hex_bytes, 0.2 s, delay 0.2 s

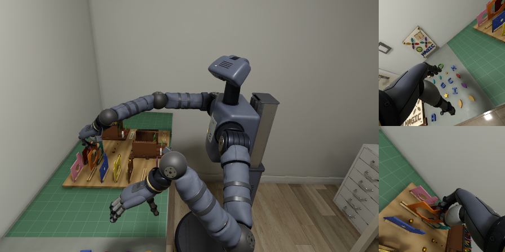R -431 590 853, -6 94 34, -100 -4 -6, 0, tips 15 40 124, 24 53 125, 6 53 125, -10 40 61, -21 41 54. L -121 538 442, 0 100 0, 100 0 4, 96, tips 15 12 123, 21 -106 124, 4 -106 125, -13 -107 122, -28 -104 102. Base. Camera 784, 3 46 89, 100 -7 0

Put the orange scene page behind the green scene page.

6D26DA7787EE7E7801FFF8008008008008008008008008008008008007FA80F7F5800800800800800800000800800800800800800800800800800800800800800800800800800
